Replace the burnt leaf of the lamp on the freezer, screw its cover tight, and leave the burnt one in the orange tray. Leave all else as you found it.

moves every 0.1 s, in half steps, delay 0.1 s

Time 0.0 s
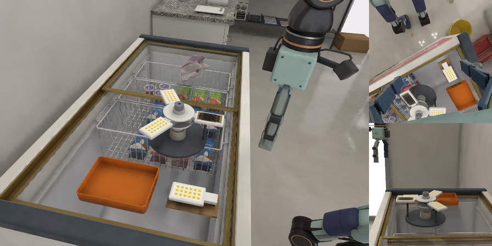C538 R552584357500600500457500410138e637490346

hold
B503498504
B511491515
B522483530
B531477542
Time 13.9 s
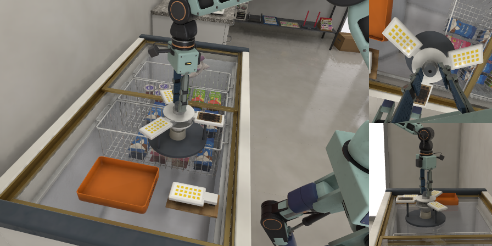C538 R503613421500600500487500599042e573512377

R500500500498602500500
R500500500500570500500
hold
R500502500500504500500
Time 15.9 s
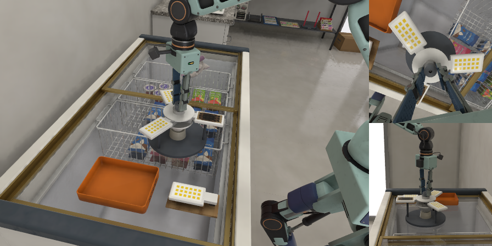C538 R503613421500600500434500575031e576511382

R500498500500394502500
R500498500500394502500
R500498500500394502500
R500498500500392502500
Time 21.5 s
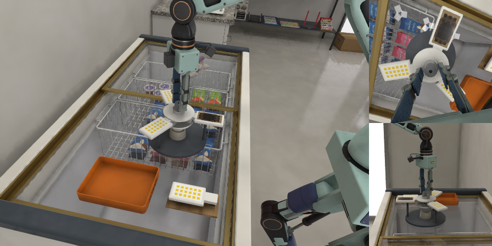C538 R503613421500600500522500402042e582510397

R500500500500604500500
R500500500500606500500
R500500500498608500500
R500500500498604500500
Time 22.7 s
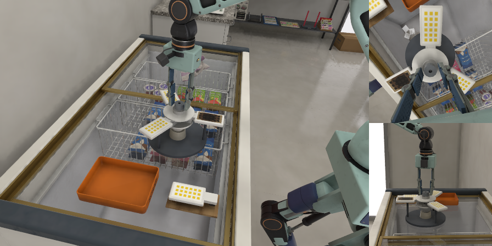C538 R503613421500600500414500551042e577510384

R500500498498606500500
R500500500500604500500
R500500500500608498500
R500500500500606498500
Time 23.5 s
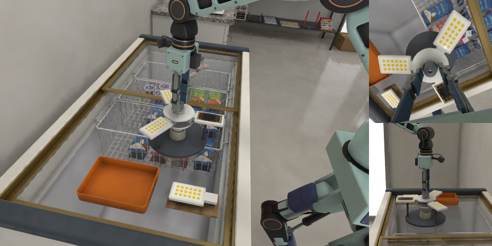C538 R503613421500600500546500589042e572513374

hold
hold
R500500500500500500479
hold
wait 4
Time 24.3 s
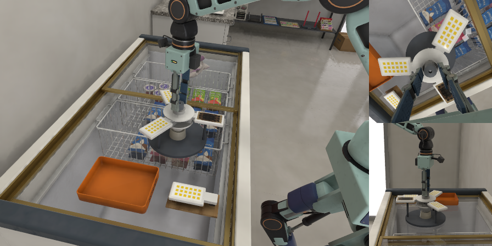C538 R503613421500600500547500588039e572513374

hold
hold
hold
hold
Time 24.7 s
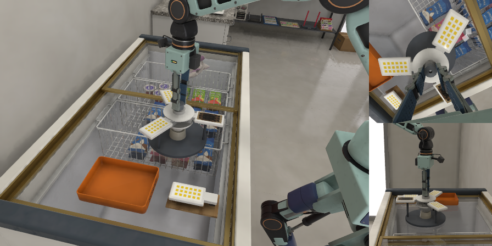C538 R503613421500600500547500588030e572513374

R502500500500478500500
R502500500500436500500
R502500500500406500500
R500500500502396500500
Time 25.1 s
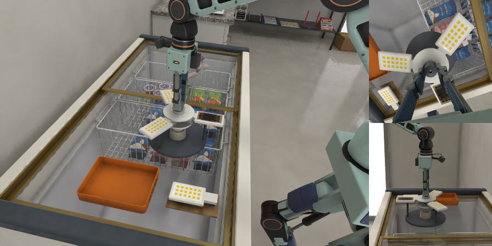C538 R503613421500600500517500599030e573512377

R500500500502392500500
R502500501502394501500
R502500501500392502500
R500500502502394501500
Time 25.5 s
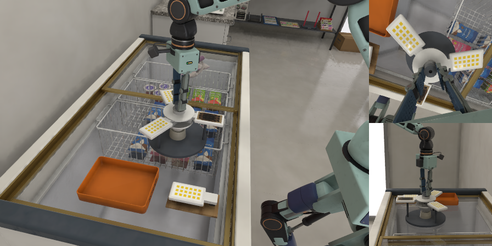C538 R503613421500600500440500580030e576511382

R500500502502394501500
R500500502500392502500
R500500502500396502500
R500500502500394502500
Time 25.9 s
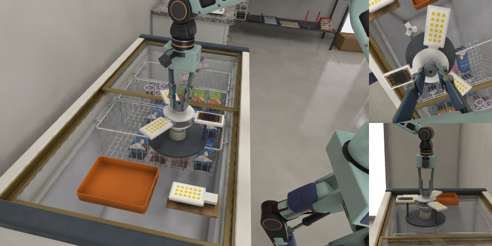C538 R503613421501600500401501512030e578510386

R500500502500392502500
R500500502500392502500
R500500502500394502500
R500500502500394502500
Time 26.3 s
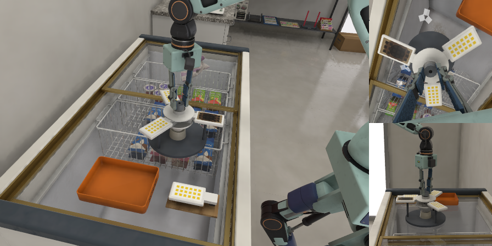C538 R503612421500600500423500436030e580510391

R500500502500392500500
R499500502500394500500
R498500500500392500500e512502530
R498500500500392500500
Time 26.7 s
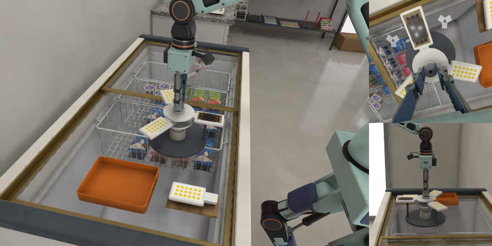C538 R503612421500600500494500400030e582510396

R500500500500392500500
R500500500500392500500
R500500500500396500500
R500500500500396500500
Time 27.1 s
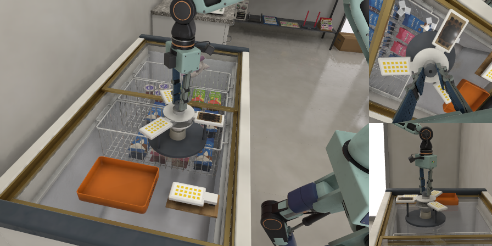C538 R503612421500600500569500427030e584511402

R500500500500392500500
R500500500500394500500
R500500500500392500500
R500500500500394500500
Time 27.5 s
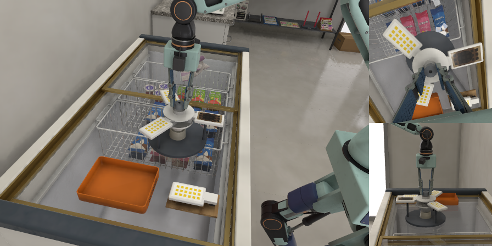C538 R503612421500600500600500500030e585513407

R500500500500392500500
R500500500500392500500
R500500500502394500500
R502500500502392500500
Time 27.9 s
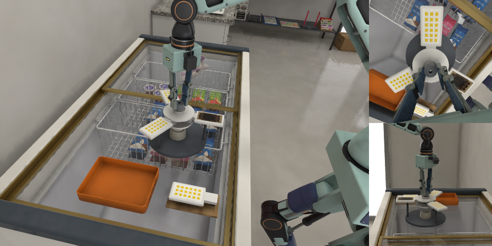C538 R503612421500600500569500573030e587515412

R502500500500414500500e507514527
R502500500500458500500
hold
hold
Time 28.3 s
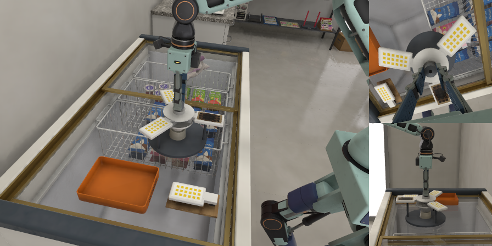C538 R503612421500600500525500597030e588517416

R502500500502502500512
hold
R500500500500500500500
R498500500
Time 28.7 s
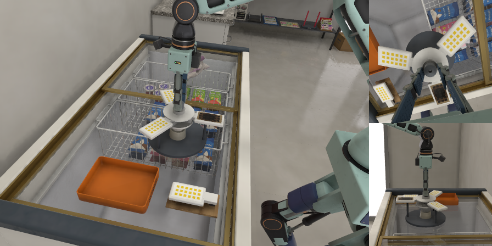C538 R503612421500600501525500597042e588517416

R498500500500506500500
R500500500500542500500
R500500500500582500500
R500500500500602500500
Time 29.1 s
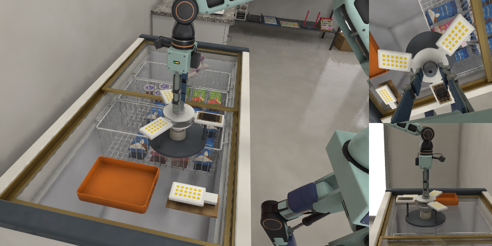C538 R503612421500600500538500593042e587516415

R500498498500606500500
R500498500500608500500
R500500500500608500500
R500500500500608500500
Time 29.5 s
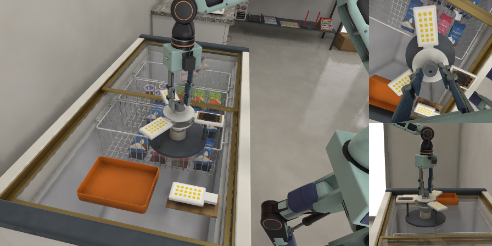C538 R503612421500600500596500528042e585513407

R500500500500606500500
R500500500500606500500
R500500500500606500500
R500500500500604500500
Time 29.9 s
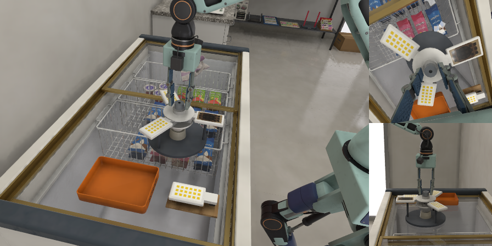C538 R503612421500600500591500458042e584512403

R500500500500606500500
R500500500500606500500
R500500500500606500500
R500500500500606500500
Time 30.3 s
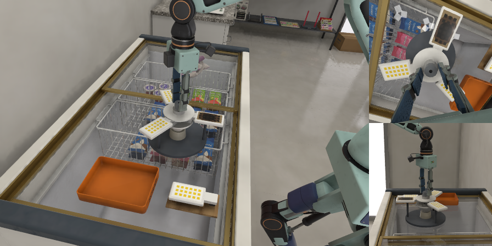C538 R503612421500600500533500405042e582511398

R500500500500606500500
R500500500500606500500
R500500500500608500500
R500500500500606500500
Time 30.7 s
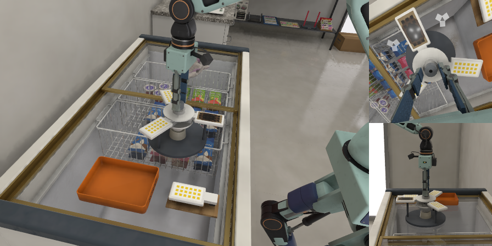C538 R503612421500600500444500417042e580510391

R500500500500604500500
R500500500500608500500
R500500500500606500500
R500500500500604500500e494500485
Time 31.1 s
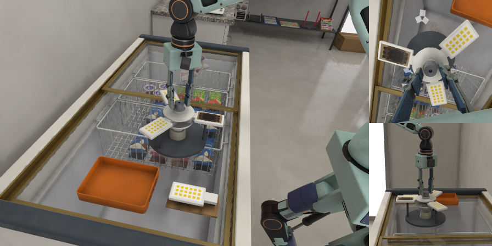C538 R503612421500600500404500474042e578510387

R500500500500606500500
R500502500498606500500
R500502500498606500500
R502500500500606500500
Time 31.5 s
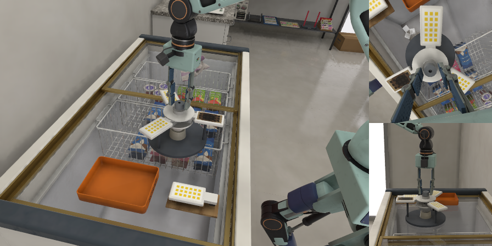C538 R503612421500600500420500560042e576511382

R500500500500604500500
R500500500500606500500
R500500500500606500500
R500500498500606500500
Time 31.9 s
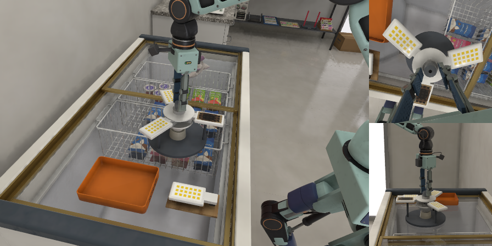C538 R503612421500600500488500599042e574512377

R500500498500602498500
R500500500500566500500
R500500500500522500500
R500500502
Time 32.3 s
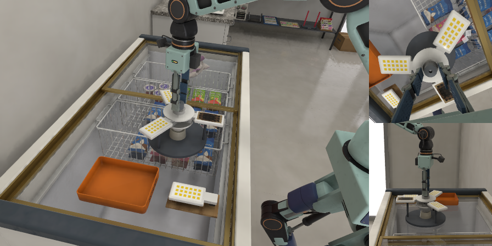C538 R504612421500600500546500589042e572513374

hold
R500500500500500500479
hold
hold
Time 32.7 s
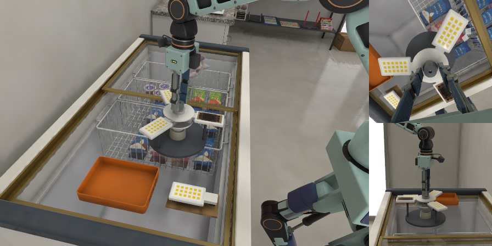C538 R503612421500600500547500588038e572513374

hold
hold
hold
R500500500500494500500
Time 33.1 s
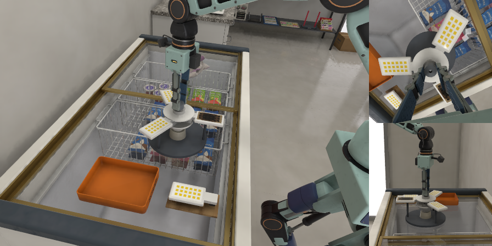C538 R503612421500600500547500588031e572513374

R500500500500458500500
R500500500500418500500
R500500500500400500500
R500500500500396500500
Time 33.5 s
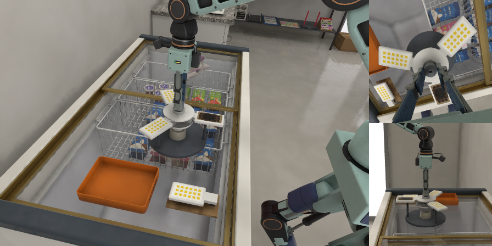C538 R503612421500600500507500600031e574512377

R500500500500392502500
R500500500500394502500
R500500500502392500500
R500500500502394501500
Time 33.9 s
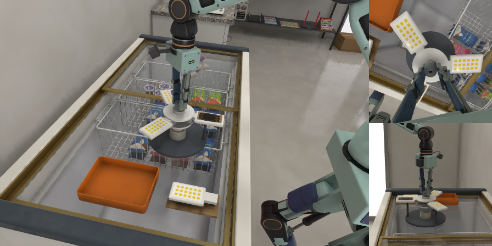C538 R503612421500600500440500580031e575511381

R500500500500394502500
R500500500500394502500
R500500500500392502500
R500500500500394502500
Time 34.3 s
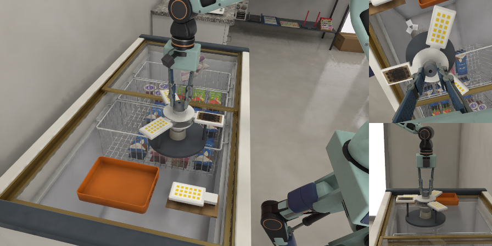C538 R503612421501600500401501511031e577510385

R500500500500394502500
R500500500500392502500
R500500500500392500500
R500500500500396500500e512502530
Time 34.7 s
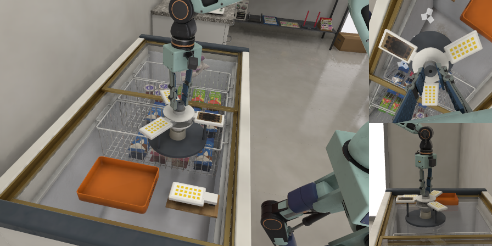C538 R503612421500600500431500428031e580510391

R500500500500394500500
R500500500500392500500
R500500500500392500500
R500500500500394500500
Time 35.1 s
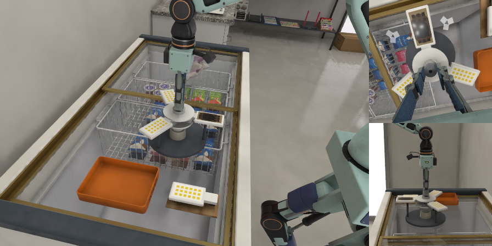C538 R503612421500600500495500400031e582510396

R500500500500394500500
R500500500502392500500
R500500500502394500500
R500500500500394500500
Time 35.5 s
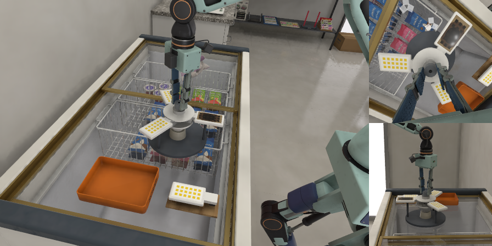C538 R503612421500600500576500435031e584511402

R500500500500394500500
R500500500500396500500
R500500500500394500500
R500500500500394500500
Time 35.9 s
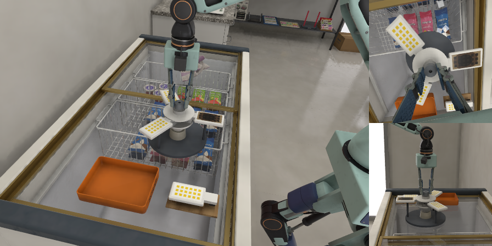C538 R503612421500600500600500501031e585513406

R500498500500392500500
R500498500500394500500
R500498500500394500500
R500496500500398500500e508516531
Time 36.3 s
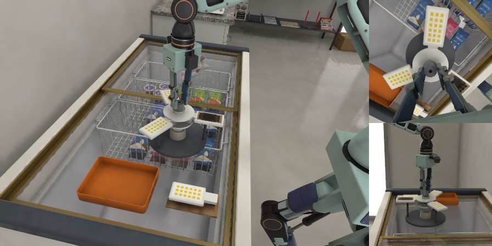C538 R503611421500600500569500573031e587515411

R500498500500434500500
hold
hold
R500500500500500500500
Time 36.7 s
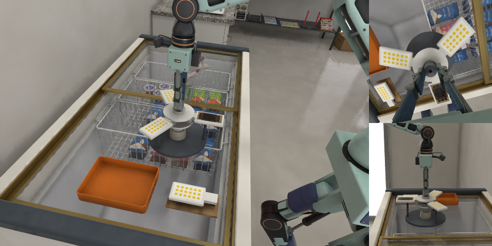C538 R503611421500600500526500597031e588517416

hold
R500498500
R500488500
R501478496500502500500
R500474475500514500500
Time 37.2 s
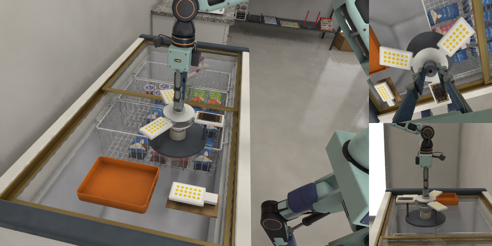C538 R503610421500600500525500597031e588516415

R495480450500528500500
R492502420500544498500
R489526400500558498500
R489536393500562500500
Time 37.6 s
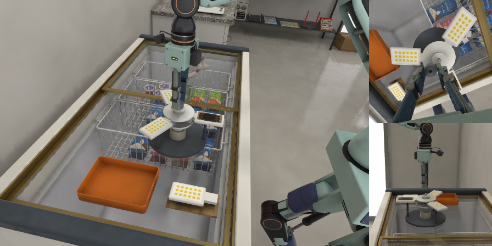C538 R502608408500600500550500587031e585513407

R490540397500560502500
R493562415500550502500
R495586439500536500500
R496602468498520500500
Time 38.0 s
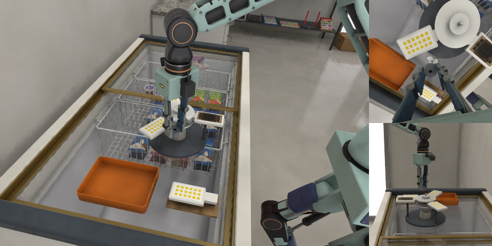C538 R500620387500600501580499560031e578514398

R498604490
R500588500
R500564502
R500540502
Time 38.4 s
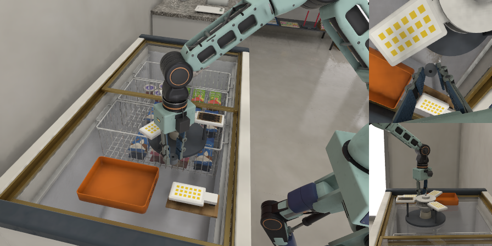C538 R500640385500600500583500555031e571522400

R500526500
R500512500500500500500
hold
hold
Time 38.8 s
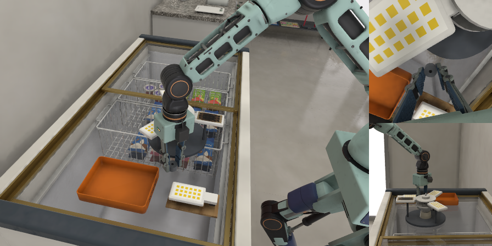C538 R500645385500600500583500555031e570523400

R500502500500500500527
hold
hold
hold
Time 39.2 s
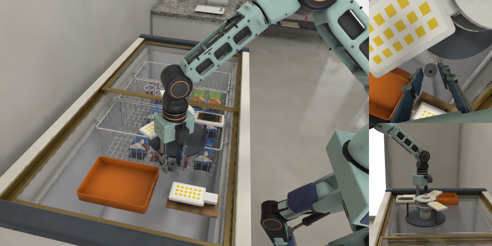C538 R500645385500600500583500555054e570523400

hold
hold
R500490500
R500472500
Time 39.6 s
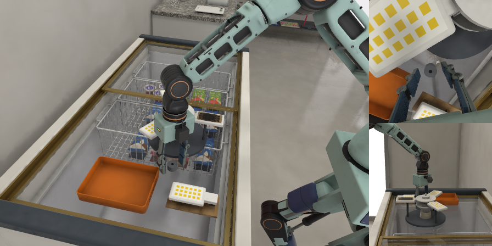C538 R500645385500600500583500555058e570523400

R502442500
R500406500
R502388510500508500500
R504386532500524500500
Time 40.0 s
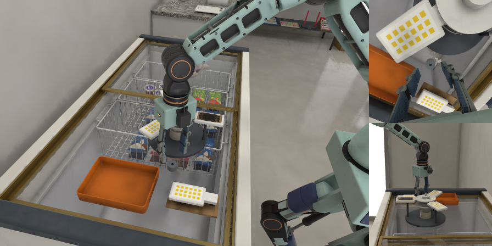C538 R500629385499600500584500555058e575518399

R506404563500546498500
R508430595500570498500
R509452615500586498500
R511460617498588500500
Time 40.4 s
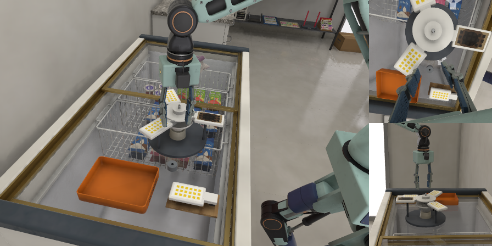C538 R502609404500600500600500508058e585510399

R510470603500576500500
R508490572500552500500
R502506539502530500500
R500506516502512500500
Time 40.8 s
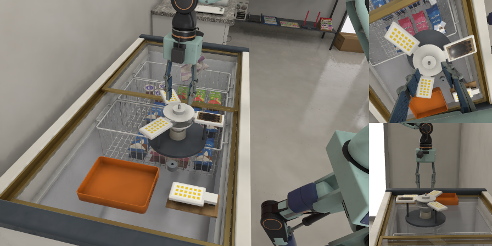C538 R503606421500600500594500466058e586510402

hold
hold
R500512500
R500524502
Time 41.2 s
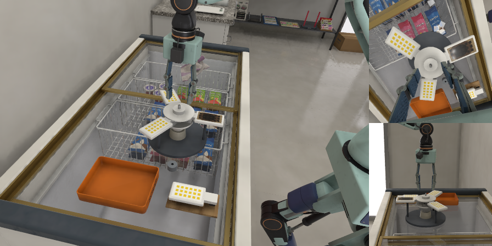C538 R503607421500600500594500465058e585511402

R500536502
R500540502
R500536500
R500524500
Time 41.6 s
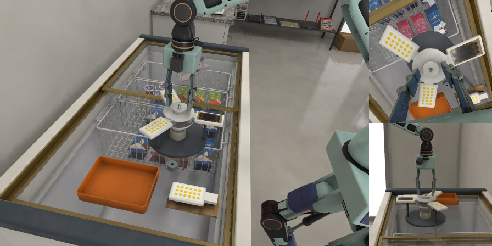C538 R503615421500600500594500465058e583513404

R500512500
hold
R500500500
hold
R500498500500500500472
hold
R500500500
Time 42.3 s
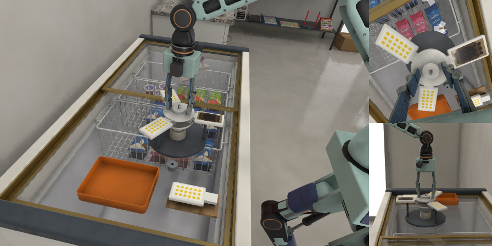C538 R503617421500600500594500465058e583513404

hold
hold
hold
hold
hold
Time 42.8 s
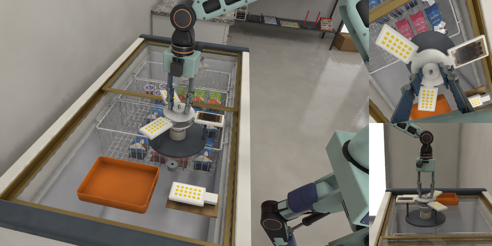C538 R503617421500600500594500465041e583513404

hold
hold
R500498500
R500484500
